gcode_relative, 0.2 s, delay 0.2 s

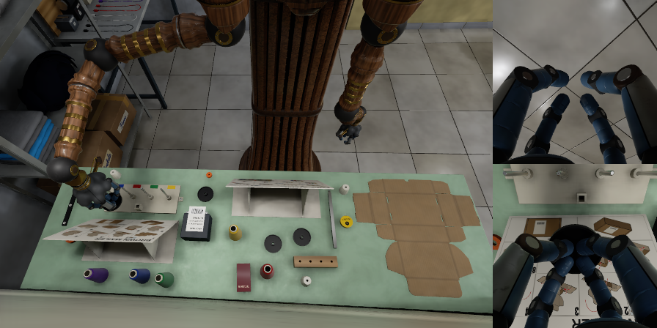R 525 -726 1001, 0 0 -100, 70 71 0, 12, tips 0 -16 177, 16 0 177, 0 16 177, -15 -1 177. L -178 441 426, 0 0 -100, 0 -100 0, 29, tips 0 24 178, 25 0 179, 0 -25 179, -25 0 179. Base. Camera 847 -107 1975, -46 -7 -89, -6 100 -5

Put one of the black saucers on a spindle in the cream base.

T1 G91 G1 X-0.4 Y0.0 Z0.2 A0.0 B0.0 C0.0 S0.0
T2 G91 G1 X0.0 Y0.0 Z0.0 A0.0 B0.0 C0.0 S30.2
M100 (base) -20.2 -40.5 0.0
